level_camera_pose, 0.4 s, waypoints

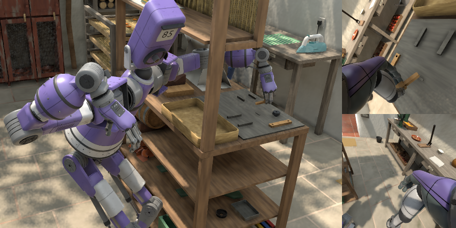R -121 605 1042, -8 97 24, 91 17 -38, 80, tips 15 -1 124, 21 95 125, 4 94 125, -12 95 122. L 510 779 1780, 22 93 29, -16 -25 95, 11, tips 16 -36 122, 22 -63 125, 7 -63 124, -10 -43 56. Base. Camera 864, 2 44 90, 100 -5 0
R470651510492597524591517462080t500500500i500500500m500500500r500500500 L628695695522593529484475595011t500500500i500500500m500500500r500500500 B500500500

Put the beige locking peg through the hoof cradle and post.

R470651511492597524591518462080 L626688694546579541506451587000t505464480i498521492m498519491
